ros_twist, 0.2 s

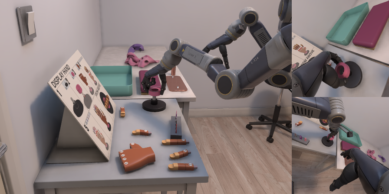R 351 -244 194, 0 0 -100, 100 0 0, 96, tips 15 -12 123, 21 106 124, 4 106 125, -13 107 122, -28 104 102. L 587 -141 80, 0 0 -100, -99 13 0, 48, tips 15 -14 124, 24 -77 126, 6 -77 125, -10 -42 56, -22 -42 51. Base. Camera 273 883 494, 30 -87 -38, -94 -33 0

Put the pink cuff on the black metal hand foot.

right_twist: {linear: {x: 0.000, y: 0.000, z: 0.000}, angular: {x: 0.00, y: 0.00, z: 0.00}}
right_gripper: {position: 0.096}
right_thumb: {thumb_x: 0.000, thumb_y: 0.000, thumb_z: 0.000}
right_index: {index_x: 0.000, index_y: 0.000, index_z: 0.000}
right_middle: {middle_x: 0.000, middle_y: 0.000, middle_z: 0.000}
right_ring: {ring_x: 0.000, ring_y: 0.000, ring_z: 0.000}
right_little: {little_x: 0.000, little_y: 0.000, little_z: 0.000}
left_twist: {linear: {x: 0.008, y: 0.005, z: -0.024}, angular: {x: 0.00, y: 0.00, z: 0.00}}
left_gripper: {position: 0.033}
left_thumb: {thumb_x: 0.000, thumb_y: 0.000, thumb_z: 0.000}
left_index: {index_x: 0.000, index_y: 0.000, index_z: 0.000}
left_middle: {middle_x: 0.000, middle_y: 0.000, middle_z: 0.000}
left_ring: {ring_x: 0.000, ring_y: 0.000, ring_z: 0.000}
left_little: {little_x: 0.000, little_y: 0.000, little_z: 0.000}
cmd_vel: {linear: {x: 0.000, y: 0.000}, angular: {z: 0.00}}
